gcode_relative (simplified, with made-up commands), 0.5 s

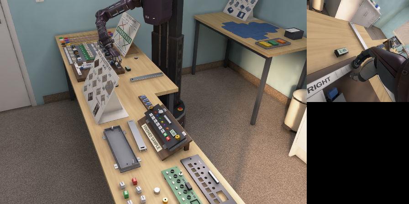R 414 -96 830, 1 1 -100, 1 100 1, 33, tips 12 16 104, 20 62 105, 5 62 104, -8 34 55, -18 32 50. Base. Camera 1732 1240 1707, -67 -50 -55, -60 80 0

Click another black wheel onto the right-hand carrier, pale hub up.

G91 G1 X1.7 Y1.4 Z6.9 A0.5 B-0.1 C-0.1 S33.0
